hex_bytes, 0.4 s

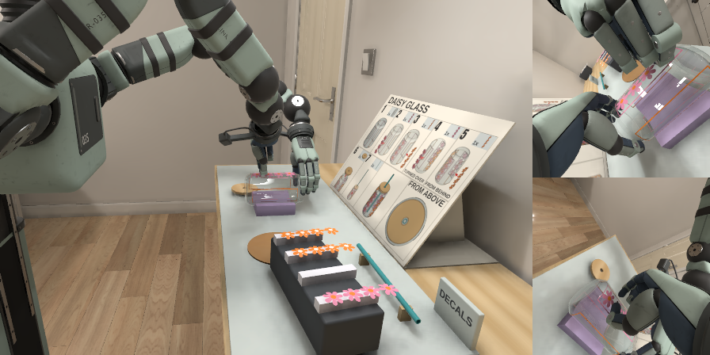R -1 256 785, 14 98 11, -14 -9 99, 6, tips 14 25 90, 15 52 92, 5 36 62, -8 34 55. L 90 293 801, 1 100 -8, -20 8 98, 58, tips 13 -4 105, 17 -78 105, 4 -71 105, -10 -70 102. Base. Camera 356, 1 32 95, 100 -3 0

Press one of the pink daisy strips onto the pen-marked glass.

7FB7FF8527F97DA7FEEE38037EA8018017F78018017F580A80180080B800800800800800800785800800800800800800800800800800800800800800800
